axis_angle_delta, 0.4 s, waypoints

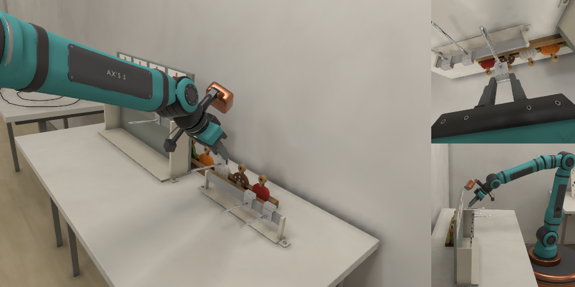R 657 -85 928, 63 -22 -75, 33 94 0, 29. Camera -36 -448 1271, 81 45 -38, 50 -86 7

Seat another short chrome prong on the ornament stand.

position: -1.2 13.3 8.6; rotation: 0.07 0.67 0.74 0.6; gripper: 1.9
